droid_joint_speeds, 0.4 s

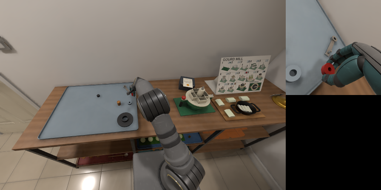R joints -36 38 -27 90 47 23 -39, 593 169 65, 1 0 -100, 94 33 1, 20, tips 12 21 104, 20 54 106, 5 53 105. Torso joints 489. Base. Head -6 47. Camera 19 151 661, 68 -7 -73, -10 -99 0

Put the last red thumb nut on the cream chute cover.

[0.01, -0.01, 0.01, 0.01, 0.00, 0.00, -0.01, 0.94, 0.000, 0.000, 0.000, 0.000, 0.000, 0.000, 0.000, 0.000, 0.000, 0.000, 0.000, -0.011, -0.001, 0.00, 0.00]
